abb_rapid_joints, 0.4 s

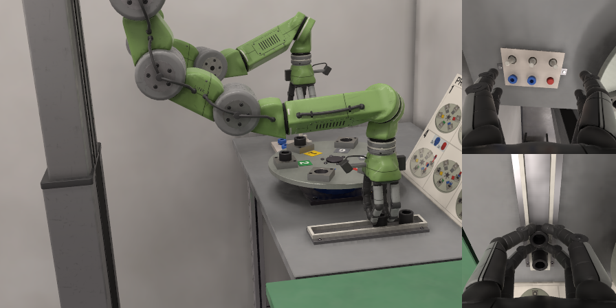R joints 4 10 37 47 142 116 47, 563 -231 37, 0 0 -100, -1 100 0, 7, tips 19 -11 146, 18 12 147, -18 12 146, -18 -12 146. L joints 18 1 50 58 125 141 -160, 518 340 129, 0 0 -100, 6 -100 0, 126, tips 18 74 147, 18 -74 147, -18 -74 147, -18 74 147. Torso joints 821. Base. Camera 111 -1532 645, 9 94 -31, 99 -12 -6
T_ROB_R: MoveAbsJ [4.0,9.7,37.4,47.2,141.5,115.7,46.9], vmax, fine, tool0;
T_ROB_R: g_MoveTo 7.4;
T_ROB_R: Set_thumb [18.9,-11.0,146.4];
T_ROB_R: Set_index [18.4,12.4,146.5];
T_ROB_R: Set_middle [-18.4,12.2,146.2];
T_ROB_R: Set_ring [-18.4,-12.0,146.2];
T_ROB_L: MoveAbsJ [18.1,1.4,50.3,58.0,125.2,141.2,-159.6], vmax, fine, tool0;
T_ROB_L: g_MoveTo 126.1;
T_ROB_L: Set_thumb [18.4,74.0,146.6];
T_ROB_L: Set_index [18.4,-74.1,146.5];
T_ROB_L: Set_middle [-18.4,-74.1,146.5];
T_ROB_L: Set_ring [-18.4,74.1,146.5];
Set_torso [821.2];
Set_base [0.0,0.0,0.0];

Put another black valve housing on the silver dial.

T_ROB_R: MoveAbsJ [3.3,6.1,45.6,48.0,136.8,123.9,43.0], vmax, fine, tool0;
T_ROB_R: g_MoveTo 0.6;
T_ROB_R: Set_thumb [18.7,-5.4,144.7];
T_ROB_R: Set_index [18.4,4.2,143.9];
T_ROB_R: Set_middle [-18.4,4.4,143.4];
T_ROB_R: Set_ring [-18.4,-4.6,143.8];
T_ROB_L: MoveAbsJ [18.1,2.1,48.0,59.7,124.8,141.6,-160.0], vmax, fine, tool0;
Set_torso [824.0];
Set_base [0.1,0.1,0.0];
